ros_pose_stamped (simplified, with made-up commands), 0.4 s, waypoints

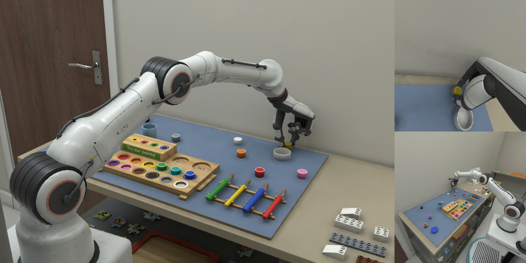R 864 -311 36, 0 1 -100, 78 -62 -1, 12, tips 21 41 176, 22 87 178, 9 62 102, -14 57 92, -31 56 82. Base. Camera -509 -580 677, 84 37 -41, 41 -91 1
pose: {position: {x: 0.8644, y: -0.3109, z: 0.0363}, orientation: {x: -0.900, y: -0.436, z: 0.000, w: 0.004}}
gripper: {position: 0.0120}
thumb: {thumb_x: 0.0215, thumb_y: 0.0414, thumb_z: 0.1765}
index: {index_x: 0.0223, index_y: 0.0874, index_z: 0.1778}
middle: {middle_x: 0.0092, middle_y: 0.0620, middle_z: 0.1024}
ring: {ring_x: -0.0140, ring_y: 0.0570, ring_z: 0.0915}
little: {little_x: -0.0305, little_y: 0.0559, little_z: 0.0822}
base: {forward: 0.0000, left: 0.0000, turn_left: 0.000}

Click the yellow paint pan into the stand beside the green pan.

pose: {position: {x: 0.8442, y: -0.2889, z: 0.0641}, orientation: {x: -0.901, y: -0.434, z: 0.000, w: 0.004}}
gripper: {position: 0.0000}
thumb: {thumb_x: 0.0224, thumb_y: 0.0554, thumb_z: 0.1727}
index: {index_x: 0.0234, index_y: 0.0743, index_z: 0.1738}
middle: {middle_x: 0.0092, middle_y: 0.0622, middle_z: 0.0953}
ring: {ring_x: -0.0139, ring_y: 0.0574, ring_z: 0.0852}
little: {little_x: -0.0292, little_y: 0.0573, little_z: 0.0768}
base: {forward: 0.0001, left: 0.0000, turn_left: 0.000}
